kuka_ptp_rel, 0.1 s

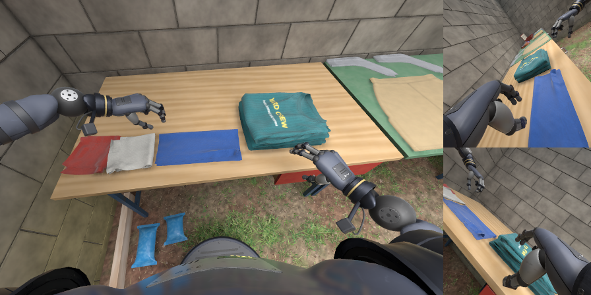R joints -59 47 27 139 82 -9 -37, 361 -277 906, 57 26 -78, 69 35 63, 81, tips 15 -1 124, 23 95 126, 7 94 125, -10 40 66, -21 39 60. L joints 88 63 -103 99 139 -33 -64, 544 183 946, 15 -34 -93, -36 86 -37, 34, tips 15 -22 124, 23 -71 125, 6 -71 125, -10 -40 66, -21 -39 59. Torso joints 672. Base. Head -5 55. Camera 121 -7 1372, 57 -5 -82, -9 -100 0

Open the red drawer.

R: PTP_REL {A1 1.01, A2 -5.00, A3 0.91, A4 -0.87, A5 6.74, A6 -3.68, A7 -8.80}
R: GRIP(80.2)
L: PTP_REL {A1 0.17, A2 -0.93, A3 0.09, A4 -0.88, A5 0.08, A6 -0.87, A7 0.05}
